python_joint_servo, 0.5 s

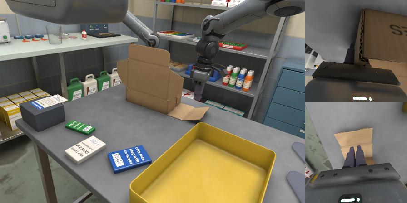R joints 81 38 -109 99 -67 -11 51, 450 -203 98, 0 1 -100, -99 -15 0, 9. L joints 75 10 -122 63 -69 30 -32, 395 120 25, -53 -5 -85, 9 -100 0, 15. Torso joints 529. Base. Camera -306 -511 451, 73 52 -45, 61 -79 7
right.servo_j([1.411, 0.669, -1.894, 1.726, -1.166, -0.183, 0.885])
right.gripper.move(0.009)
left.servo_j([1.308, 0.176, -2.135, 1.093, -1.198, 0.524, -0.562])
left.gripper.move(0.015)
torso.move(0.529)
base.move(0.000, 0.000, 0.000)

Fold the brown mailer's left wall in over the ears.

right.servo_j([1.299, 0.837, -1.909, 1.574, -0.960, -0.064, 0.556])
right.gripper.move(0.000)
left.servo_j([1.279, 0.136, -2.165, 1.027, -1.210, 0.581, -0.598])
left.gripper.move(0.012)
torso.move(0.528)
